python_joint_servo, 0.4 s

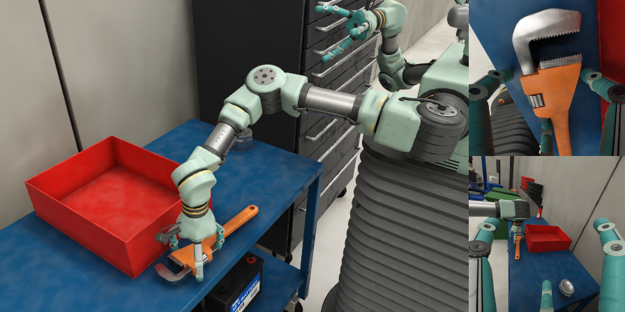R joints 53 36 -9 139 -116 77 -81, 404 -72 419, 38 92 -7, 88 -38 -27, 142, tips 0 -82 147, 71 41 147, -71 41 147. L joints 95 3 115 92 -71 -77 121, 434 520 20, 4 0 -100, 97 24 4, 106, tips 0 63 147, 53 -31 147, -50 -29 147. Torso joints 307. Camera -64 1029 767, 50 -67 -54, -81 -59 -2
right.servo_j([0.924, 0.634, -0.158, 2.428, -2.025, 1.351, -1.407])
right.gripper.move(0.142)
right.move_thumb(0.000, -0.082, 0.147)
right.move_index(0.071, 0.041, 0.147)
right.move_middle(-0.071, 0.041, 0.147)
left.servo_j([1.665, 0.060, 1.999, 1.599, -1.232, -1.347, 2.120])
left.gripper.move(0.106)
left.move_thumb(0.000, 0.063, 0.147)
left.move_index(0.053, -0.031, 0.147)
left.move_middle(-0.050, -0.029, 0.147)
torso.move(0.307)

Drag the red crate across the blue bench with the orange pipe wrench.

left.servo_j([1.664, -0.026, 1.998, 1.683, -1.241, -1.352, 2.066])
left.gripper.move(0.109)
left.move_index(0.054, -0.031, 0.147)
left.move_middle(-0.054, -0.031, 0.147)
